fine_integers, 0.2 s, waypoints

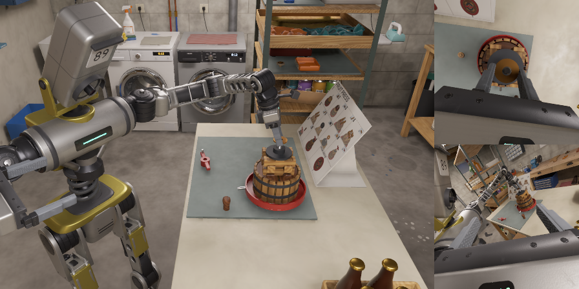R 320 -213 413, 8 99 -7, 96 -9 -25, 110. L 441 462 244, 28 17 -95, 52 -85 0, 43. Base. Camera 915 -430 836, -54 65 -53, 77 64 0
31967,-21349,41289,-14284,-10137,-10482,11000,44139,46223,24354,-29013,-8229,-4823,4300,0,0,0

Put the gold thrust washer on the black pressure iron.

31964,-21354,41292,-14282,-10137,-10483,11000,44097,46132,23655,-29010,-8230,-4822,3320,-27,1,-1
